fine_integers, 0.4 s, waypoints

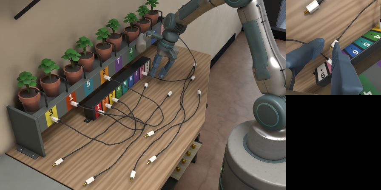R 574 -147 70, 25 25 -94, 71 61 35, 24. Base. Camera -8 1009 886, 39 -71 -58, -87 -49 1
57369,-14716,6978,12347,27013,5024,2434,0,0,0

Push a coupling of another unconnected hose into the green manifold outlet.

59209,-12625,5100,17012,23207,4698,2434,4,0,0
